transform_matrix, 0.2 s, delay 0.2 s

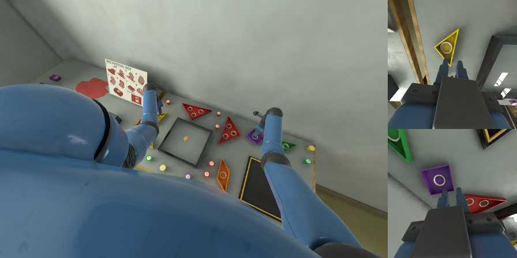R 647 -198 115, 0 0 -100, -91 42 0, 21. L 526 522 115, 0 0 -100, -14 -99 0, 21. Base. Camera 90 27 909, 45 20 -87, 41 -91 0
right matrix: -0.424 -0.905 -0.003 0.647 -0.905 0.424 0.001 -0.198 0.000 0.003 -1.000 0.115; gripper: 0.021
left matrix: 0.990 -0.140 -0.002 0.526 -0.140 -0.990 0.000 0.522 -0.002 0.000 -1.000 0.115; gripper: 0.021
base: 0.000 0.000 0.000

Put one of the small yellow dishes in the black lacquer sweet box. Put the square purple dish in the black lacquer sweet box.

right matrix: -0.424 -0.906 -0.003 0.648 -0.906 0.424 0.002 -0.198 0.000 0.004 -1.000 0.071
left matrix: 0.990 -0.140 -0.003 0.527 -0.140 -0.990 0.000 0.522 -0.003 0.000 -1.000 0.071
